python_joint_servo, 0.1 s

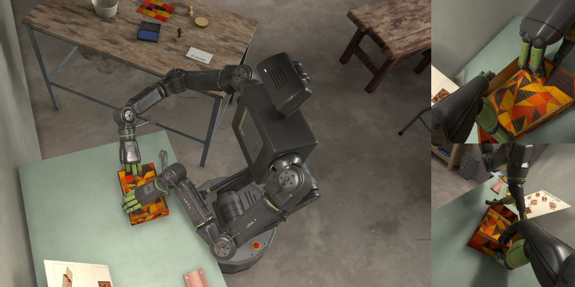R joints 49 38 -51 85 101 -66 -60, 487 -102 40, 1 26 -97, 5 96 26, 23, tips 15 29 124, 23 65 125, 6 69 125, -10 40 65, -21 39 59. L joints 47 18 -60 106 20 -96 61, 477 27 32, -4 0 -100, -100 2 4, 96, tips 15 37 105, 21 -129 107, 4 -130 108, -13 -131 105, -31 -125 84. Torso joints 382. Base. Camera 601 602 1371, -29 -47 -83, -94 32 15
right.servo_j([0.853, 0.668, -0.893, 1.489, 1.766, -1.156, -1.042])
right.gripper.move(0.023)
right.move_thumb(0.015, 0.029, 0.124)
right.move_index(0.023, 0.065, 0.125)
right.move_middle(0.006, 0.069, 0.125)
right.move_ring(-0.010, 0.040, 0.065)
right.move_little(-0.021, 0.039, 0.059)
left.servo_j([0.815, 0.310, -1.040, 1.855, 0.347, -1.676, 1.059])
left.gripper.move(0.096)
left.move_thumb(0.015, 0.037, 0.105)
left.move_index(0.021, -0.129, 0.107)
left.move_middle(0.004, -0.130, 0.108)
left.move_ring(-0.013, -0.131, 0.105)
left.move_little(-0.031, -0.125, 0.084)
torso.move(0.382)
base.move(0.000, 0.000, 0.000)

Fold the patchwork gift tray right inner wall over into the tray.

right.servo_j([0.860, 0.663, -0.906, 1.480, 1.749, -1.165, -1.029])
right.gripper.move(0.004)
right.move_thumb(0.015, 0.034, 0.123)
right.move_index(0.023, 0.063, 0.124)
right.move_middle(0.006, 0.066, 0.124)
right.move_ring(-0.010, 0.040, 0.064)
right.move_little(-0.021, 0.039, 0.057)
left.servo_j([0.796, 0.320, -1.062, 1.856, 0.311, -1.649, 1.068])
left.move_thumb(0.016, 0.025, 0.113)
left.move_index(0.021, -0.124, 0.112)
left.move_middle(0.004, -0.130, 0.109)
